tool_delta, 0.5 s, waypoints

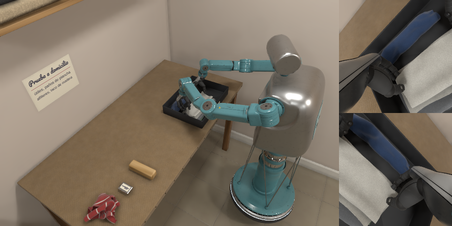R 176 1151 1460, 39 88 -26, -74 47 48, 23, tips 15 28 124, 21 65 125, 4 66 125. L 54 1150 1290, 39 88 -26, 74 -47 -48, 23, tips 15 -28 124, 21 -66 125, 4 -66 125. Base. Camera 2006, -4 68 74, 100 6 0

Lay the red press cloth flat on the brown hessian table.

R500508490488500500502t500499500i500502500m500501500 L500492491512500500502t500501500i500500500m500499500 B500500500
